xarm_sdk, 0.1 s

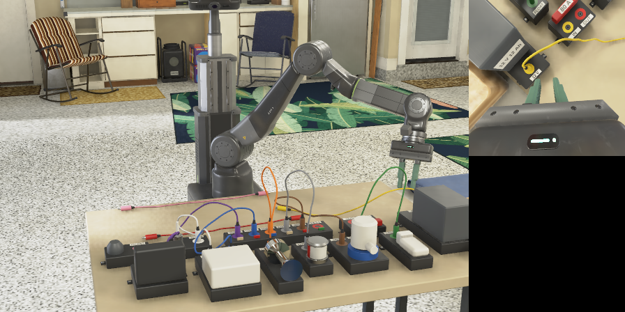R 594 365 95, 28 -25 -93, -67 -74 0, 24. Base. Camera 2094 -544 710, -92 25 -30, 27 96 -1
arm.set_servo_cartesian([594.0, 365.3, 94.7, 179.8, -22.0, -41.9])
arm.set_gripper_position(189)
base.move(0.0, 0.0, 0.0)

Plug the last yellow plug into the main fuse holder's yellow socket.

arm.set_servo_cartesian([558.4, 331.8, 95.2, 180.0, -12.5, -29.5])
